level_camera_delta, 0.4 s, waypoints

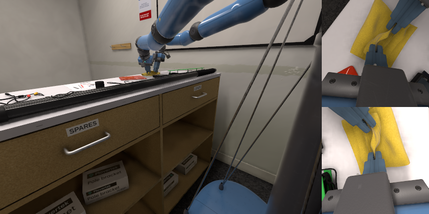R -43 111 1135, -25 95 -19, -69 -4 72, 3. L -91 110 1080, 9 80 60, 96 9 -26, 3. Camera 1041, -1 34 94, 100 2 0

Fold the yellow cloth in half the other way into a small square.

R500511502501500500497 L497508500500499501497
